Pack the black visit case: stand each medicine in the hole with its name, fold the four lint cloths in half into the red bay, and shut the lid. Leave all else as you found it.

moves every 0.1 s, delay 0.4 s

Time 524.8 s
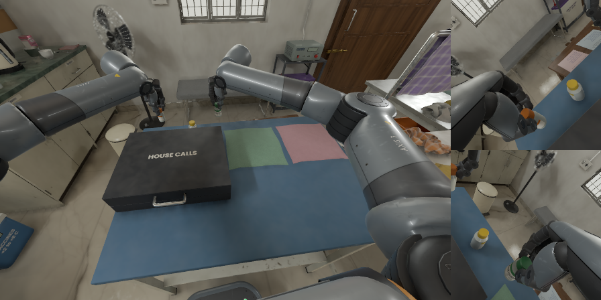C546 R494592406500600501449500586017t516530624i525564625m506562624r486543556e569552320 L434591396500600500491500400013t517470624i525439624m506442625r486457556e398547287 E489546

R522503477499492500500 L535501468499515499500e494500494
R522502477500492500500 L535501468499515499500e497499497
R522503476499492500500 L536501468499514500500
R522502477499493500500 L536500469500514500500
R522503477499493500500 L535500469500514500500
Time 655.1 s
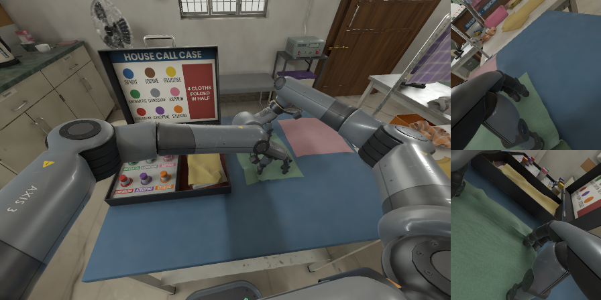C546 R536621387500600499401499486080t517499624i528595625m506596624r487541561e588564311 L541621344501600500401501488075t516497625i528407625m506404624r487459559e439554303 E489546

Ri500501500
hold
hold
R500499499
hold
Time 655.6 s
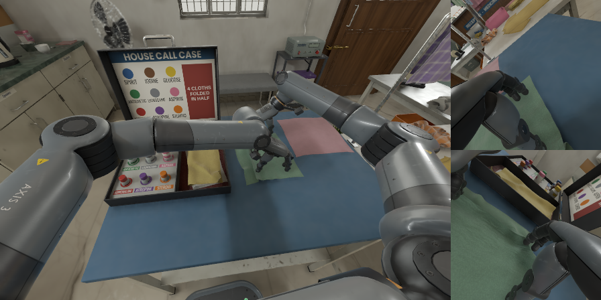C546 R536617387500600499401499486085t517496624i528597625m506597625r487540567e588563311 L541617344501600500401501488085t517504624i528402625m506403625r487460566e439552303 E489546

hold
R498499499i500499500m500498500 L499499500i500501500m500502500
R496497499t500506500i499493500m500493500 L498497500t500494500i499507500m500507500
R495495499t500511500i499489500m500488500 L497495500t500490500i499511500m500512500
R494494498t500510500i499489500m500488500 L496495500t500490500i499511500m500512500
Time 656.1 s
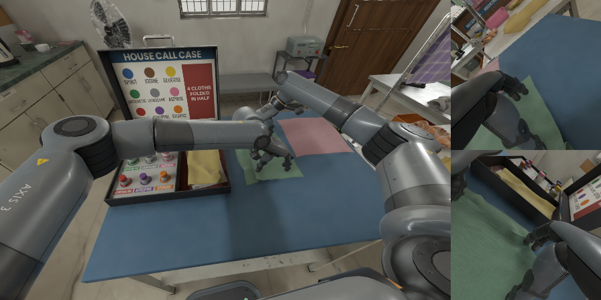C546 R536617386500600499401499486085t517496624i528598625m506597624r487540567e589563311 L541617344501600500401501488085t517504624i528402625m506402625r487460566e439552303 E489546

R494494498501500501500t500510500i499489500m500488500 L496495500t500491499i499511500m500512500
R495494498t500510500i499489500m500488500 L497495500t500491500i499511500m500512500
R496496498t500509500i499490500m500495500 L497496500t500491500i499510500m500505500e498494500
R497497499t500509500i500495500m500495500 L498497501t500490500i500505500m500505500
R498499500t500500499 Lt500500499
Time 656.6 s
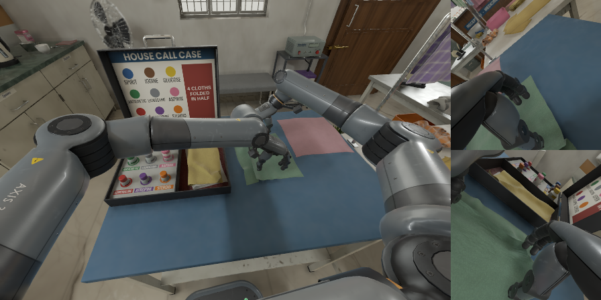C546 R533615386499600499401499486063t517506624i527586625m506585625r487540567e589562311 L540615344501600500401501488063t517494624i527414625m506415625r487460566e437551302 E489546

Rt501509499i499493499m500492499r500501498 Lt500491498i499507498m500509498r500499499
Rt500502500i500498500m500499500r500501500 Lt500498500i500502500m500501500r500500501
Rt500507499i500496499m500497499r500500499 Lt500493499i500504499m500503499r500499500
Rt499498500i500503500m500504500r500500501 L500501499t500502501i500497501m500496501r500500501
R499503500i500503500 L499503500500499500500i500497500
